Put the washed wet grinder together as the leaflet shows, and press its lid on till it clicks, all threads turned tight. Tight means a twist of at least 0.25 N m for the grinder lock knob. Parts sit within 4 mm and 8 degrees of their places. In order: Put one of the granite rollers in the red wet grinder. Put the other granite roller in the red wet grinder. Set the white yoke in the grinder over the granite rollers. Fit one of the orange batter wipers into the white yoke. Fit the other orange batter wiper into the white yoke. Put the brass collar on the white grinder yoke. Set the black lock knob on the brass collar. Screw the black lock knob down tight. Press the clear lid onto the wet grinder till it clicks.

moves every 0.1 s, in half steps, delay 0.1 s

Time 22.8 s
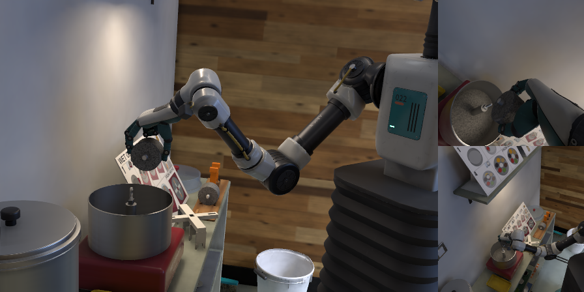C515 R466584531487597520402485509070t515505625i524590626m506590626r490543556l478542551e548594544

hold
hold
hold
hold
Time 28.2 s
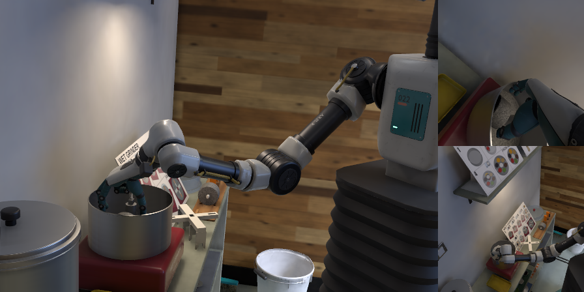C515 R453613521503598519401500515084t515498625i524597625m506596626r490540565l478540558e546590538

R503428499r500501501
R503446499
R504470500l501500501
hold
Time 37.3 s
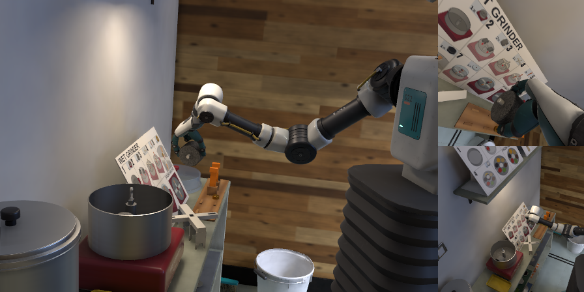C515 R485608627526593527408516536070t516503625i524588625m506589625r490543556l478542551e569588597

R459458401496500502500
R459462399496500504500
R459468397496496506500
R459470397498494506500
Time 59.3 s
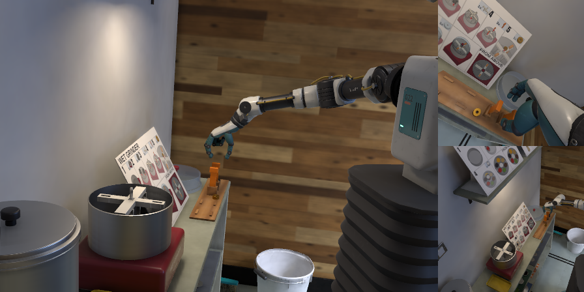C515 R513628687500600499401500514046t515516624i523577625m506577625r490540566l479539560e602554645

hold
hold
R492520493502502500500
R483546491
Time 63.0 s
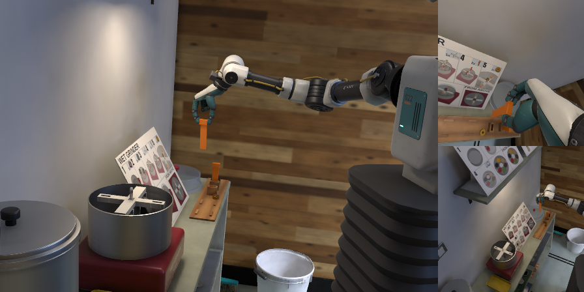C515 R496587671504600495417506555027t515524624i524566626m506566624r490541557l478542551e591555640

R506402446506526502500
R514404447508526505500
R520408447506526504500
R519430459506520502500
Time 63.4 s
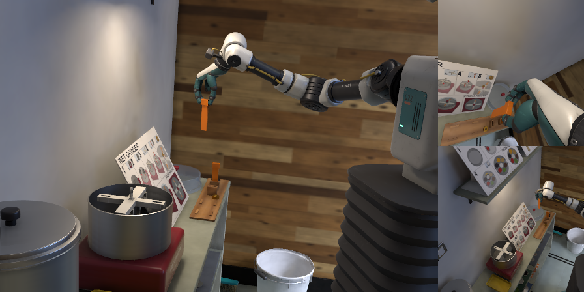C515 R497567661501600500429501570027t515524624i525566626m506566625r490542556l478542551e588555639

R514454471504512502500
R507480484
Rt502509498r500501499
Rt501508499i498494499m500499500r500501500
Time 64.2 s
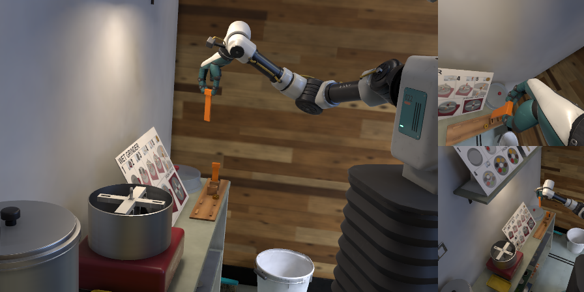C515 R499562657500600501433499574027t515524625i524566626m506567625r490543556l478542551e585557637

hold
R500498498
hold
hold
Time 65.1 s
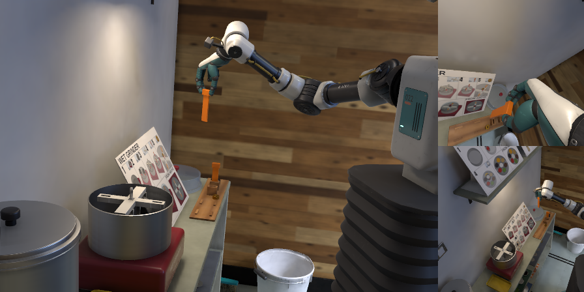C515 R495562653500600501430499572027t515524624i524566626m506567625r490543557l478542552e581557634

B498502548
B497502558
B497502568
B496502574
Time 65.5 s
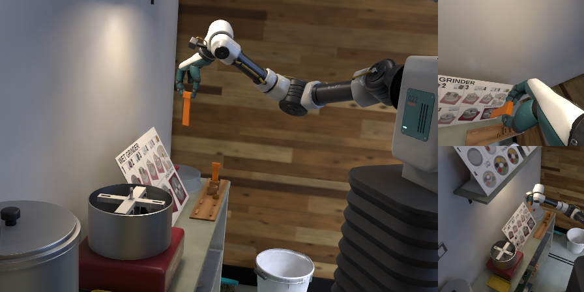C515 R477562628499600501420499560027t515524624i524566626m506567625r490543557l478542552e565557624

Rt500508499 B496502579
B496502580
B496502579
B496503578
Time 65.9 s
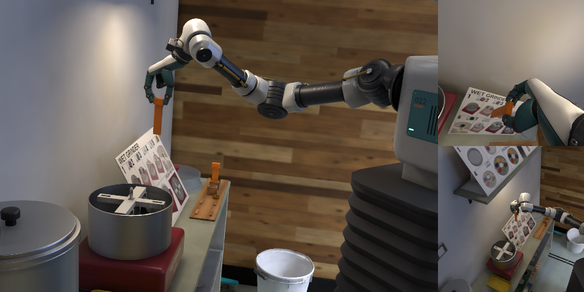C515 R459562588499600501408499540027t514524624i524566626m506567625r490543557l478542552e546557604

B496503574
B497502566
B497501557
B497501547
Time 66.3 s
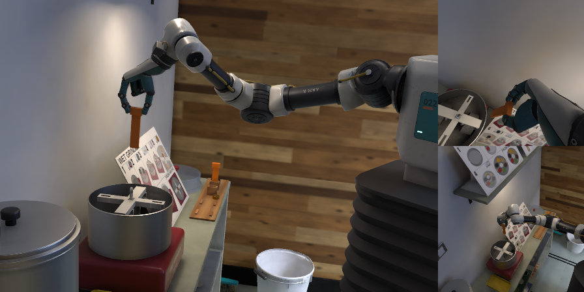C515 R452562551499600501402499521027t514524625i524566626m506567625r490543557l478542552e533557584

B498501536
B499501524
B500501511
hold
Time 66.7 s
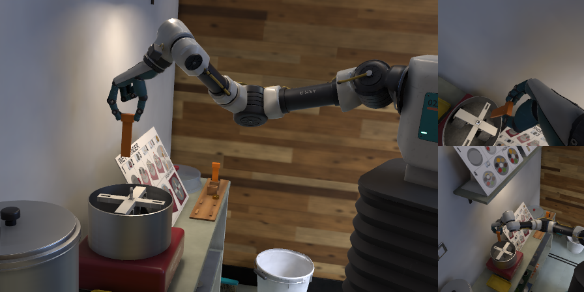C515 R451562537499600501401499514027t514524625i524566626m506567625r490543557l478542552e530557576

Rt502508498
hold
hold
hold
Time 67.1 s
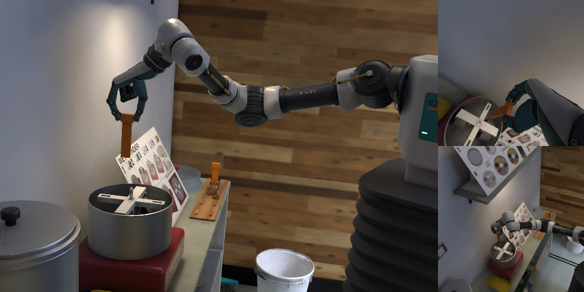C515 R451562537499600501401499514027t514524624i524566626m506567625r490543557l478542552e530557576

hold
R494504466497500509500
R482514438495502514500
R467540454497508509500
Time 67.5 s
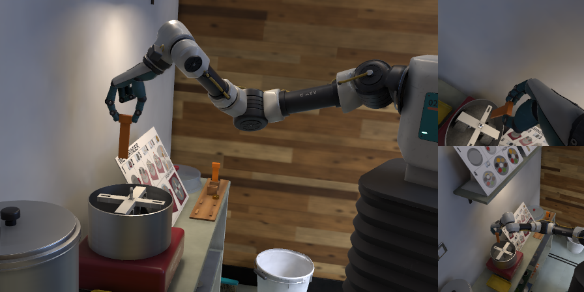C515 R449564531494600499401494514027t514524624i524566626m506567625r490543557l478542552e529563567

R456562497501514499500t502509498i499493498m500497499
R455574535504518493500t502511498
R464572552503518491500m500496499l501500499
R477566547503514494500r500500499
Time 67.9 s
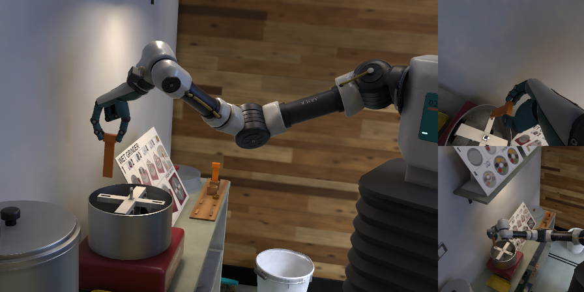C515 R440578535498600501403498525027t515525624i524566625m506566625r490543557l478542551e530568560

R488558530503508497500i499492498
R497542511
R503524503t502508499i499494499m500499500
R504508501l500500501
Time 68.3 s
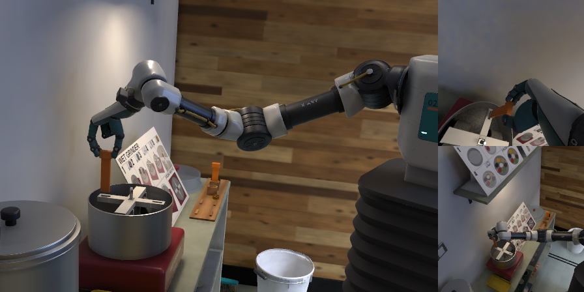C515 R438588539500600502404499528027t515524624i524566626m506566625r490543556l478542551e531570561

Rr500500501
hold
R503496500
hold
hold
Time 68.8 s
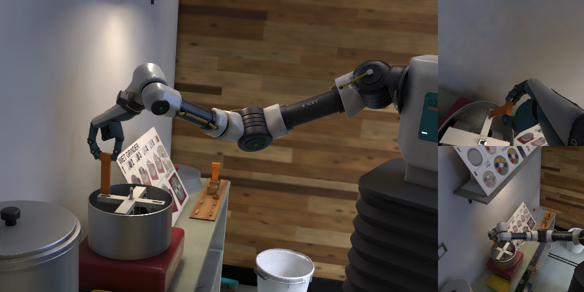C515 R438589539500600502404499528027t515525625i524567626m506567625r490543557l478542552e531570561

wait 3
R504496499499498499500
R504496499497496497500
hold
R504496501500498500500
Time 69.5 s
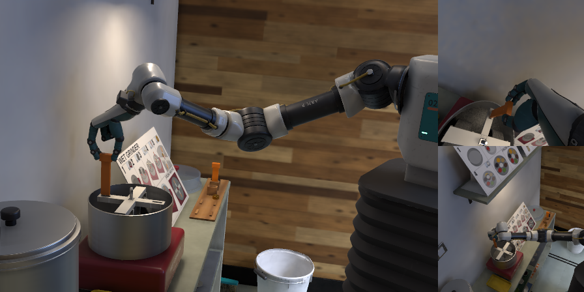C515 R438589539501600501404501527027t515525625i524567626m506567625r490543557l478542552e531570562

R503500500
R503504500
R503506500
R504504501
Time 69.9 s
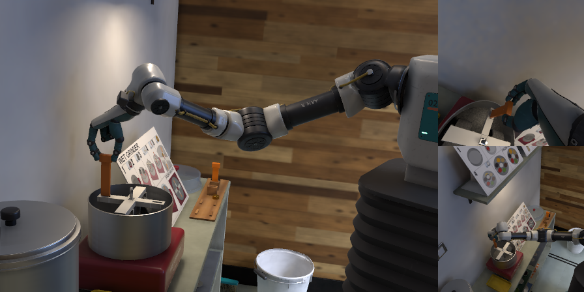C515 R438590539501600501403501526027t515525625i524567626m506567625r490543557l478542552e531570562

hold
hold
R503496500
hold
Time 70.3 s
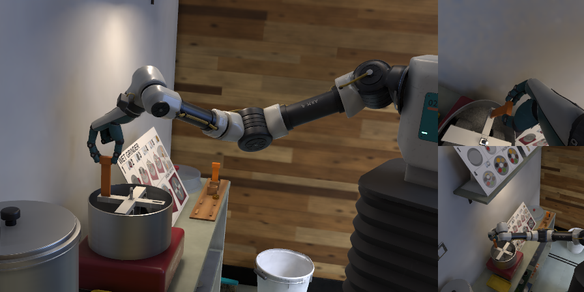C515 R438591539501600501403501526027t515525625i524567626m506567625r490543557l478542552e531570562

hold
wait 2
R504520501
R506544500
R506558500
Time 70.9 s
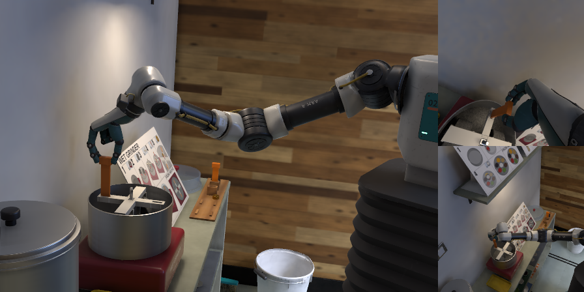C515 R438594539501600501403501526027t515525625i524567626m506567625r490543557l478542552e533572563

R503554500t500507498m501498499
R503554500
R503552500
R503540500
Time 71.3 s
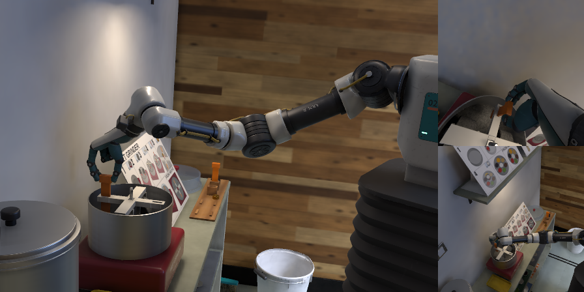C515 R438606539501600501403501526027t514524624i524566626m507567625r490543557l478542552e535576563

R504528499
R504514499
R504506501t502508498
hold
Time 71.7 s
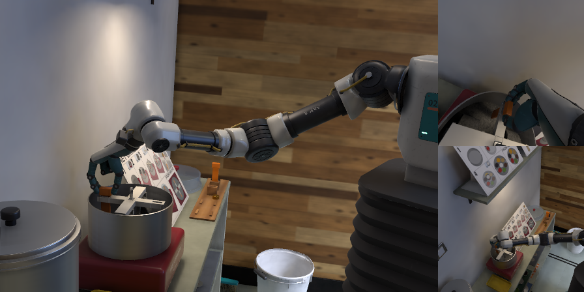C515 R438612538501600501403501526027t514524624i524566626m507567625r490543557l478542552e536578562

hold
hold
R503496500
Rt502506500i499496499
Rt501502500i500499500m500499500
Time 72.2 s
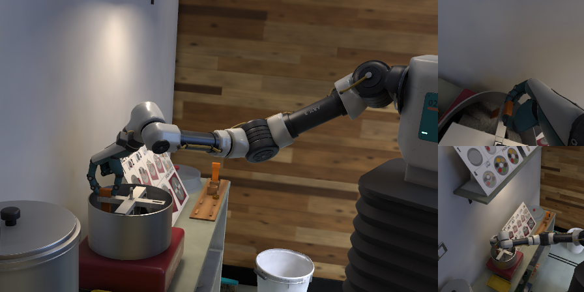C515 R438612539501600501403501526027t515524624i524566626m507567625r490543557l478542552e536578562

Rt500499500i500501500m500501500
Rt500497500i500503500m500504500
Rt500495500i500505500m500506500
Rt500492500i500510500m500509500r500500503l500498503
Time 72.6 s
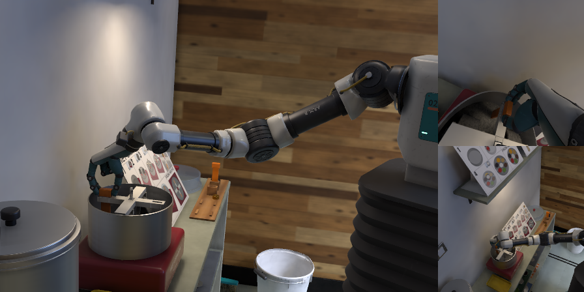C515 R438612539501600501403501526032t515522624i524568626m507569625r490543557l478542552e536578562

Rt500496500i500508499m500506500r500500504l500499503
Rt500499500i499504499r500500504l501498505
Rr500497504l500500503
Rr500498504l500500503
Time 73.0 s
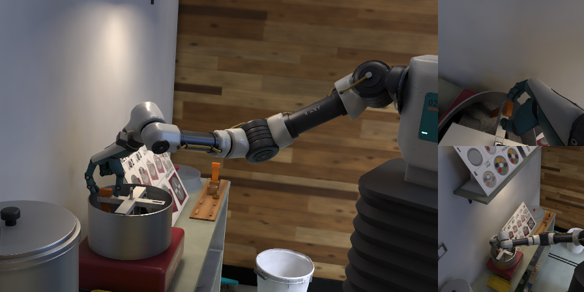C515 R438612539501600501403501526045t515517624i524577625m507576625r490542561l479540556e536578562

R504490499r500498503l500500502
R507464496r500500502
R508436489499498501500r500500502
R518424470499494504500l501500501
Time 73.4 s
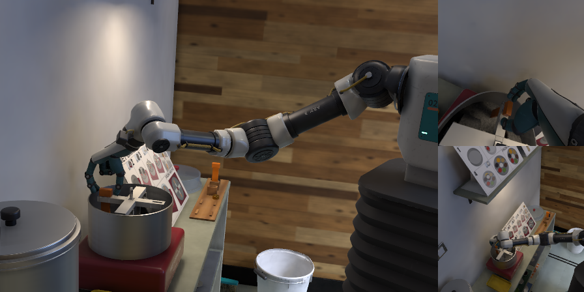C515 R438608538501600501403500526044t515517624i523577625m507576625r490540565l478540558e535576563

R530430451499490507500
R543434447497490509500l500499501
R550438460496492507500
R547458506499502499500
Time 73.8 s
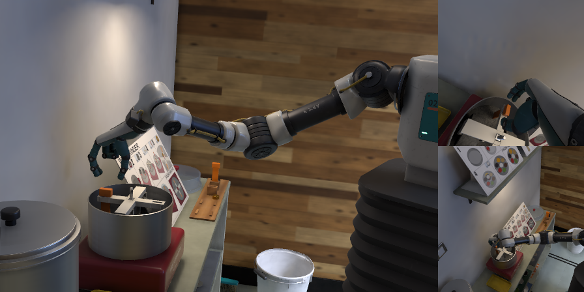C515 R444595528495600499402496520044t515517624i523577625m507576625r490540566l479539560e535576566

R535482550503510491500
R519496560503510489500
R508500544503508491500
R503500520
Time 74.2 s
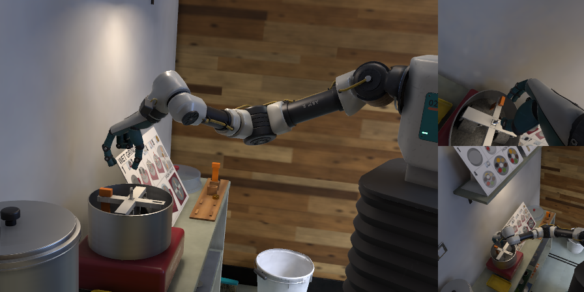C515 R450592536500600500403500525044t515517624i523577625m507576625r490540566l478539560e535568579

hold
hold
hold
B498499494
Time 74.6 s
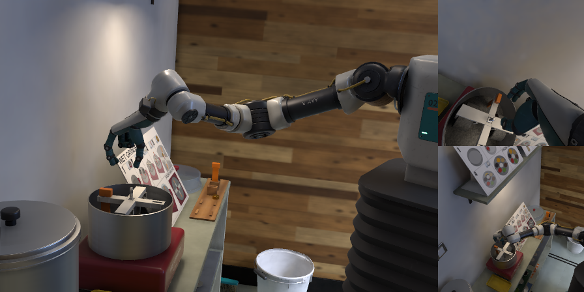C515 R450592538501600501404501526044t515517624i523577625m507576625r490540566l478539560e535567579

B496496483
B492494469
B489491457
B485489446
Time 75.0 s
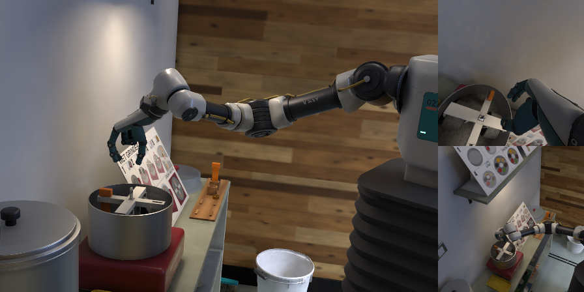C515 R451592552501600501405501532044t515517624i523577625m507576625r490540566l478539560e540567591

B483487437
B481487430
R506494499 B480486425
B479485422
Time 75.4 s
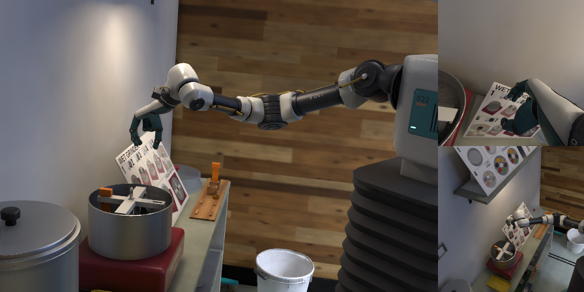C515 R461592597501600501413501549044t515517624i523577625m507576625r490540566l478539560e556567620

B479485420
B479485421
B480486424
B481486430
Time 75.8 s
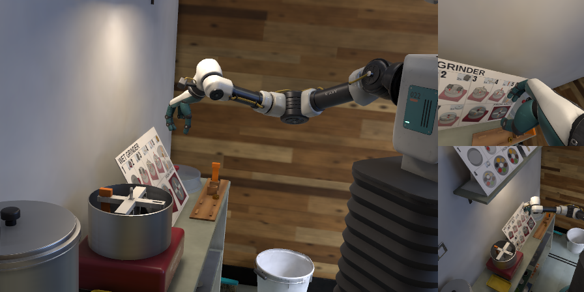C515 R483592647501600500426501568044t515517624i523577625m507576625r490540566l478539560e581567647

B483488438
B486490449
B490492459
B493494472
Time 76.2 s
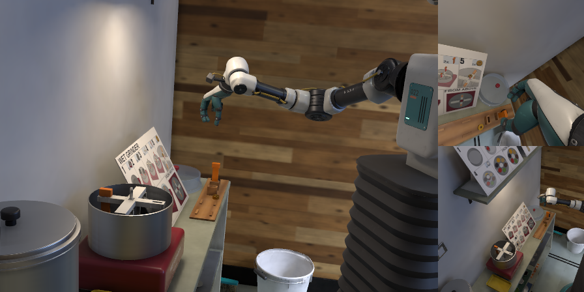C515 R508592681501600500439501579044t515517624i523577625m507576625r490540566l478539560e602567663

B496497485
hold
hold
hold
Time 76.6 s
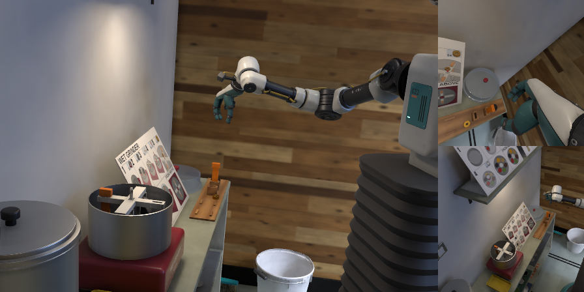C515 R514592688501600500442501582044t515517624i523577625m507576625r490540566l478539560e606567665

hold
hold
hold
hold
